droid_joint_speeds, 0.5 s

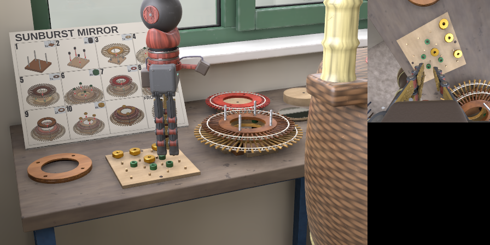R joints -47 23 46 92 -1 19 -24, 365 355 63, 0 -1 -100, 95 -32 0, 25. Torso joints 320. Camera -647 569 474, 92 -23 -33, -25 -97 -3

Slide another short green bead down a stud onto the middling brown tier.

[0.00, 0.10, 0.03, -0.07, 0.00, -0.07, 0.01, 0.81, 0.000]
